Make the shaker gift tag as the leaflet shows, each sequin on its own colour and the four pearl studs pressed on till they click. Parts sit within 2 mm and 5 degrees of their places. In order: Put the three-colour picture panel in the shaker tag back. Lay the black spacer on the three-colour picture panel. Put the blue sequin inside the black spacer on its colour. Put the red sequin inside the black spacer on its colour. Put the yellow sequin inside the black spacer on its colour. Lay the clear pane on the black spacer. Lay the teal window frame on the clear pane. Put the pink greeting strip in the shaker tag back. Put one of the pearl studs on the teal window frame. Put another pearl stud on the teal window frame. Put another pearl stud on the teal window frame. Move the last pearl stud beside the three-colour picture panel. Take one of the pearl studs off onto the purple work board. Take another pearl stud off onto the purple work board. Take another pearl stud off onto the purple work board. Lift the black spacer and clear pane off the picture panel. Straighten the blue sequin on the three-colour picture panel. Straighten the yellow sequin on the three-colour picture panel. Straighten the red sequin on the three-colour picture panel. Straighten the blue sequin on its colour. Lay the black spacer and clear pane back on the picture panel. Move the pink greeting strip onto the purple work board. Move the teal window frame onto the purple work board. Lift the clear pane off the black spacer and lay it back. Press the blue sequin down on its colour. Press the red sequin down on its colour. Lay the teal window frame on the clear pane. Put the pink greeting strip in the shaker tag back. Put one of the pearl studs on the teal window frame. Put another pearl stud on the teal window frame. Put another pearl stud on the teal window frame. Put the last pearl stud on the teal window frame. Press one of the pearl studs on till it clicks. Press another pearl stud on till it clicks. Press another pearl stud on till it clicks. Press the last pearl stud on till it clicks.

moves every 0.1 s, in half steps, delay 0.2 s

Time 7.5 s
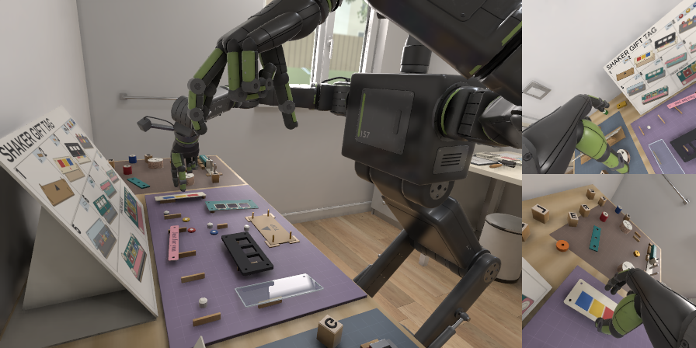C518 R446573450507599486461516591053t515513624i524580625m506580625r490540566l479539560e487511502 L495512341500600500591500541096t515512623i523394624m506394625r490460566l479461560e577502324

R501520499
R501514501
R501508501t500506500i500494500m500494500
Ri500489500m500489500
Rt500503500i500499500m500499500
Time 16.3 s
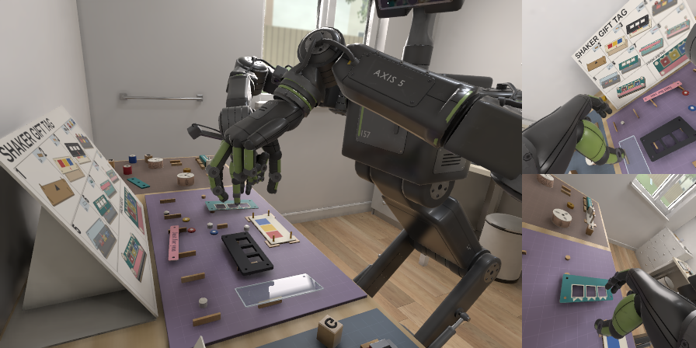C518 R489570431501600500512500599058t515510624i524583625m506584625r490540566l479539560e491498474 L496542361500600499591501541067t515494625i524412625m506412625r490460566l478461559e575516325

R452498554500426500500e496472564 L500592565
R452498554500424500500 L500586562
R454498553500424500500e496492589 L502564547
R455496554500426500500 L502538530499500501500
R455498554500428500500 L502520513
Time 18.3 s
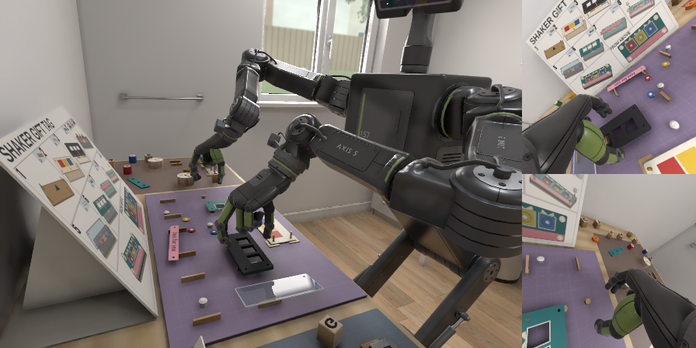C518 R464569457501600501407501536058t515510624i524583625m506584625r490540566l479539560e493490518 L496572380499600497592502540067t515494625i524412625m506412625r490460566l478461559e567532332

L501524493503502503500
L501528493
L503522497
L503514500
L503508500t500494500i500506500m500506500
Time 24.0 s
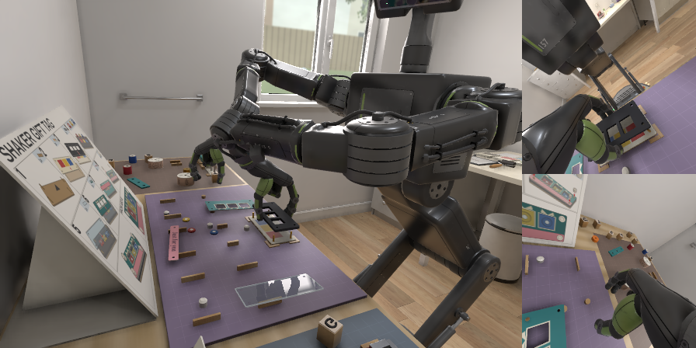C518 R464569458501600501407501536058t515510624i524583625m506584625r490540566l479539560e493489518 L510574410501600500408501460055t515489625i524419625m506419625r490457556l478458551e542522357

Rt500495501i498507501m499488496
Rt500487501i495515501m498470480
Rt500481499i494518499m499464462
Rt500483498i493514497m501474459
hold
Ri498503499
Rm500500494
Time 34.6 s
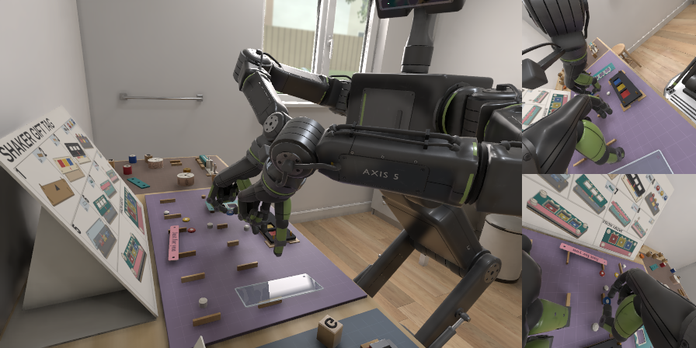C518 R487573408500600501400500508004t518532606i519560608m506544564r490541558l478541552e493494471 L502570377500600500540500408065t515493625i524414625m506414625r490460566l479461560e581520322

R567510538501446499500i500496499r500501500 L389494573
R551516528501460499500t500501499i500497499m500500502l501499501e496496524 L390494572
R531518517499474499500r500500501 L396494569
R514516508499488499500m500500503r500500502l500499502 L424496551
R504510504 L455498531
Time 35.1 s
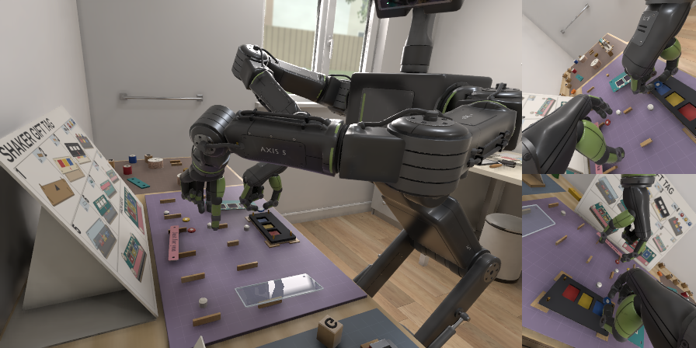C518 R503575417499600502407500462004t517533606i518560608m506544565r490542558l479541553e491490483 L472569396500600500540500408065t515493625i524414625m506414625r490460566l479461560e551519344

R503504500 L480500511
R504502499 L496504501
L501506499
hold
hold
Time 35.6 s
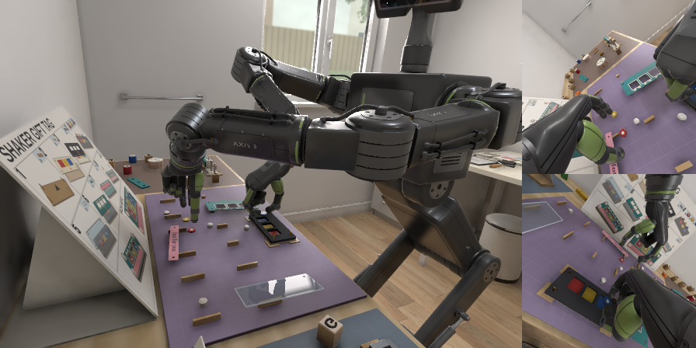C518 R504578417500600501409501460004t517532606i518560608m506544567r490542560l478540555e490491483 L463570402500600499540500408065t515493625i524414625m506414625r490460566l479461560e542520357

hold
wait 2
R501498499 L503498497
hold
hold
R503498500
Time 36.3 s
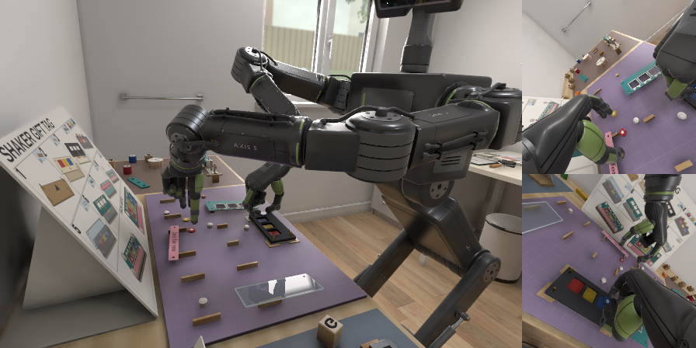C518 R504578417500600501408501460004t517532606i518560608m506544567r490542560l478540555e490492483 L463570402499600499540500408065t515493625i524414625m506414625r490460566l479461560e542520357

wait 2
Lt500502500i499497500m500505499
Lt499508501i496490501m499521491
Lt500514500i494484500m499536473
Lt500516498i493485498m500533459
Lm501520461
hold
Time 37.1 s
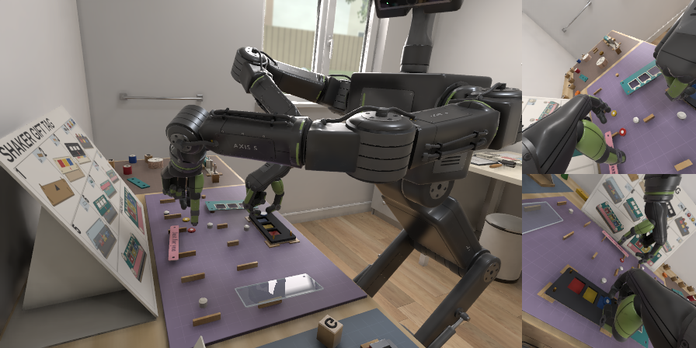C518 R504578417500600501408501460004t517532606i518560608m506544567r490542560l478540555e490492483 L463570402499600499540500408067t515502625i520403626m505436614r490460566l479461560e542520357

Lm501502491
hold
hold
hold
hold
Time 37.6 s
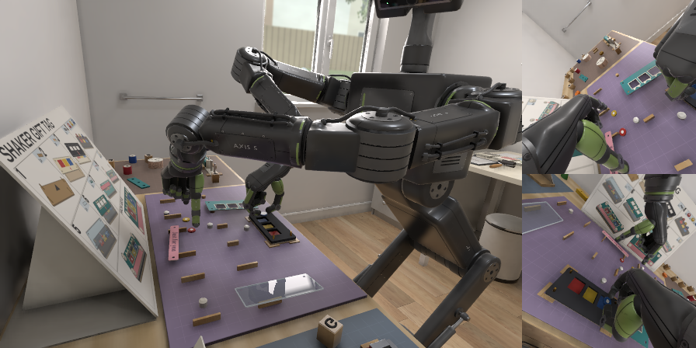C518 R504578417500600501408501460004t517532606i518560608m506544567r490542560l478540555e490492483 L463570402499600499540500408072t515512623i516395624m507456575r490460566l479461560e542520357

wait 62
R500504500 L503500500t500494501i499503501
R499510501 L503504500t500484501i499512501
R500512503 L503506500t500484498
R500510503 L501504501t500487494i500512497
R501508501 L501504501t500489487i500511488
L501504501t501490485i501513483
R503502500i500499500 L503504500t501488488i501511486
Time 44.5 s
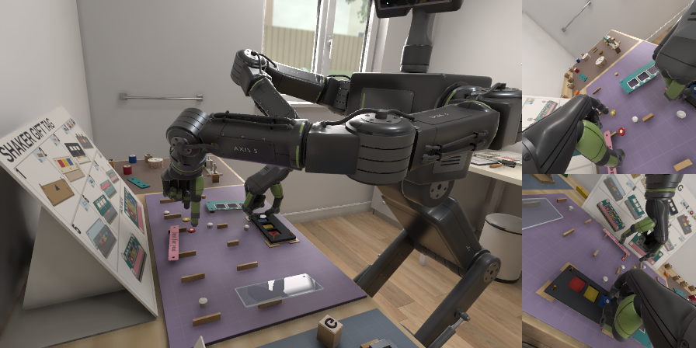C518 R503581417500600501409501460004t517532606i518560608m506544567r490542560l478540555e490493483 L463572402499600499540500408047t515494622i515409625m507456575r490460566l479461560e542521357

Rt500499500i500501500 L503504500t501488494i501510493
Rt500496501i500503500 L503504500t500495499i500501500
R501498501t500494501i499506500 L501504501t500498499i501503499m500500498r500500499l500500499
R500494500t500496500i499507500m500500503r500500502l500500502 L501504501i501505500m500500499r499500500l500499500
R500490500i499507499m500499505r500498503l501499503 L501504501t501499499r500499500l500500501
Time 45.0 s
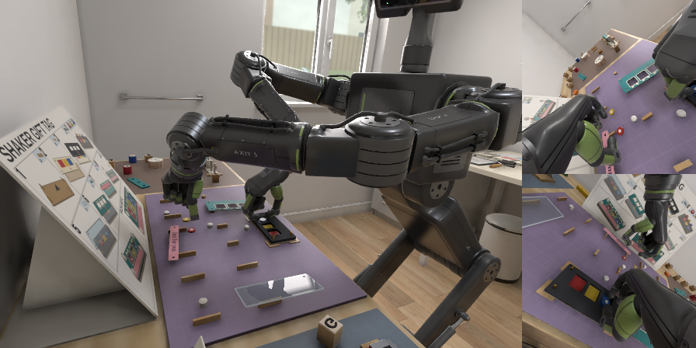C518 R504581417500600501408500460006t517531606i518561608m506544567r490542560l478540555e490494482 L463573402499600499540500408022t517478607i516426608m507456575r490460566l479461560e542522357

R503482500i500502499m500499505r500498504 L501504499t500499500l500500501
R503478500r500499503l501499503 L503504500i500501499
R501482501m500500502 L503504500t500497500i500503499m500500498r500500498l500500498
Ri500499501r500500502 L501506501t500501500i500501500m500500501r500501500l500500499e496496504
L500506500t500498499i500503499m500500499r500500499l500500499e499498504
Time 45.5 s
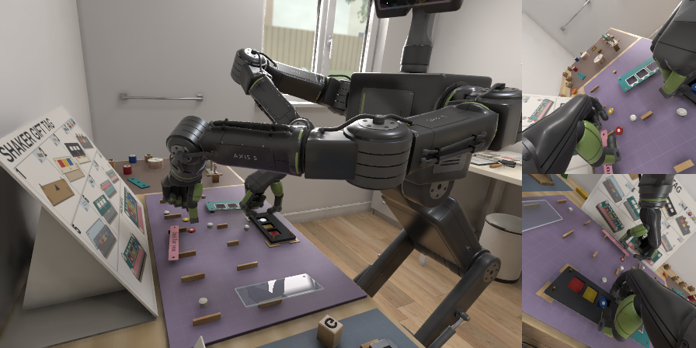C518 R503578417500600501408500460013t517527606i517568607m506543573r490540564l479539558e490492483 L463575402499600499540500408018t517477606i517431608m507456574r490459566l479461560e542523358

Ri500499500r500500501 L501504499t501499500i500499500m500500501r500500501l500500501
L503504500
L503504500t500500501
L501504501i500499501
L501504501
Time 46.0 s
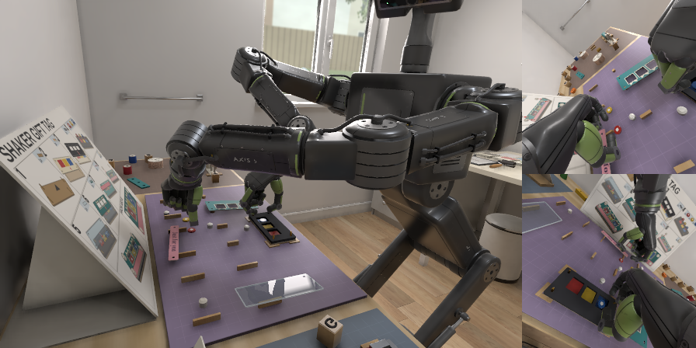C518 R503578418500600501408501460013t517527606i517567608m506543574r490540566l479539559e490491484 L463577402499600499540500408016t517475606i517432607m507456574r490460566l478461560e542523358

L501504501
L503504500
L503512500
L503520500
L501522501
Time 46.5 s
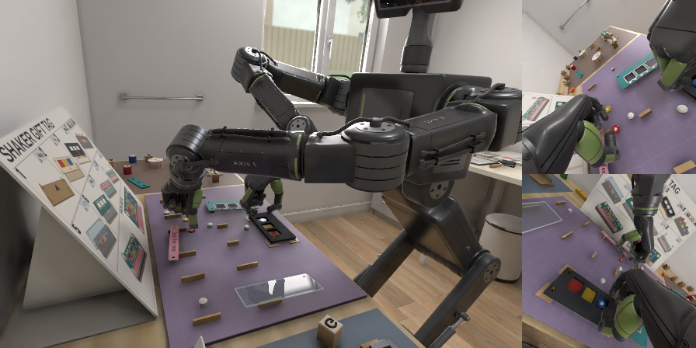C518 R503578418500600501408501460013t517527606i517567608m506543574r490540566l479539559e490492484 L463579402499600499540500408016t517475607i517431608m507456574r490460566l478461560e542524358

L501518501
L501514501
L503508500t500495500i500505500
L503502500
Li501505500
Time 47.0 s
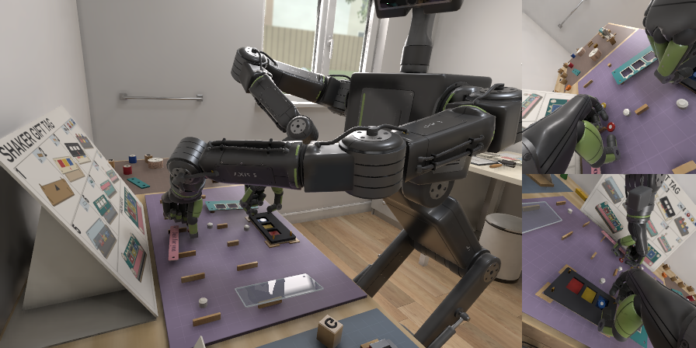C518 R503578418500600501408501460013t517527606i517567608m506543574r490540566l479539559e490492484 L463584402499600499540500408016t517475607i517431608m507456574r490460566l478461560e542527360

Li501505500
Lt501499500i501505500
Lt500498500i500505500
Lt500497500i500505500
Lt500500499i500501499
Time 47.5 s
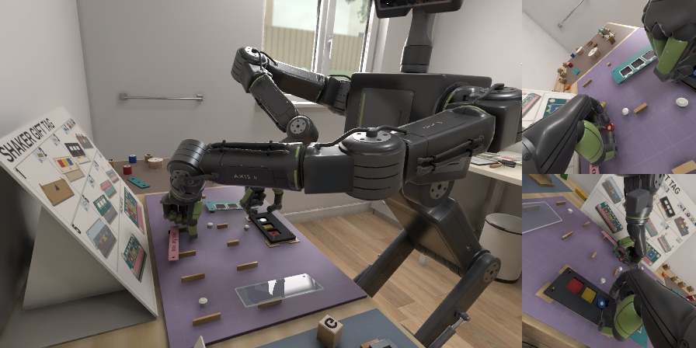C518 R503578418500600501408501460013t517527606i517567608m506543574r490540566l479539559e490492484 L463585402499600499540500408007t517470607i518439608m507456574r490460566l478461560e542527360

Lt501498498i501503498m500500499r500500498l501500498
Lt501497498m500500497r500500497
Lt501496498i501504498l501500497
L503496503t500496498m500500497r500500497
R500498500500498500500t500498500i500502500 L503492503m500500497r500500497l500500498
